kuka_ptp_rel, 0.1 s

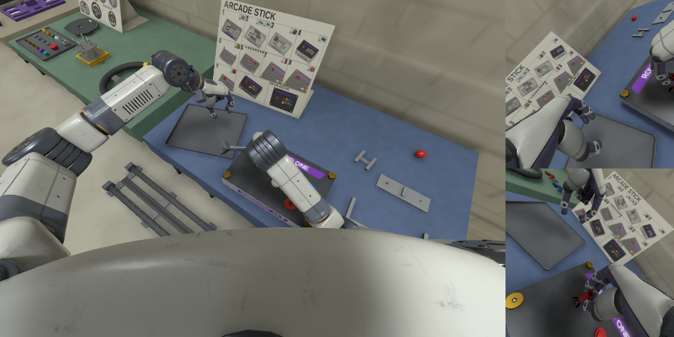R joints 14 6 -42 122 -14 -103 43, 443 -40 114, 0 0 -100, 99 -11 0, 3, tips 15 38 124, 24 59 125, 6 53 125, -10 43 56, -22 42 51. L joints 62 34 -64 87 73 -61 -11, 607 83 163, 0 0 -100, -55 83 0, 38, tips 15 -20 125, 24 -73 126, 6 -73 125, -10 -40 66, -21 -39 60. Torso joints 695. Base. Head -3 62. Camera 114 -3 648, 47 -2 -88, -5 -100 0

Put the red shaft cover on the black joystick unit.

R: PTP_REL {A1 -0.15, A2 0.04, A3 -0.09, A4 -0.01, A5 -0.09, A6 0.13, A7 0.10}
R: GRIP(0.0)
L: GRIP(38.1)
